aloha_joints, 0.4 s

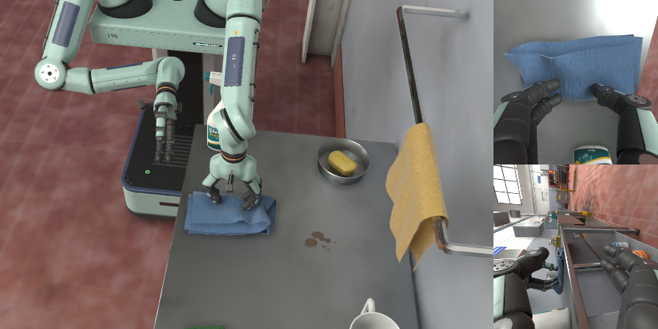R joints 38 118 45 125 11 -125 131, 552 47 877, 97 10 -21, -21 -1 -98, 96, tips 0 -60 177, 15 59 178, -15 59 178. L joints -5 61 -18 60 -24 69 73, 752 272 924, 0 1 -100, 5 -100 -1, 51, tips 0 37 177, 15 -36 178, -15 -36 178. Torso joints 585. Camera 1562 323 2033, -64 -2 -77, -8 100 5
[-0.094, 1.068, -0.322, 1.045, -0.425, 1.211, 1.273, 0.33, 0.000, 0.037, 0.177, 0.015, -0.036, 0.178, -0.015, -0.036, 0.178, 0.656, 2.052, 0.786, 2.186, 0.193, -2.188, 2.293, 0.63, 0.000, -0.060, 0.177, 0.015, 0.059, 0.178, -0.015, 0.059, 0.178, 0.585]

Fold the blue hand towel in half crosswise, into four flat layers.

[-0.089, 1.079, -0.321, 1.043, -0.422, 1.199, 1.277, 0.33, 0.000, 0.037, 0.176, 0.015, -0.036, 0.178, -0.015, -0.036, 0.178, 0.488, 2.055, 0.779, 2.137, 0.550, -2.602, 2.681, 0.64, 0.000, -0.061, 0.177, 0.015, 0.058, 0.178, -0.015, 0.059, 0.178, 0.584]
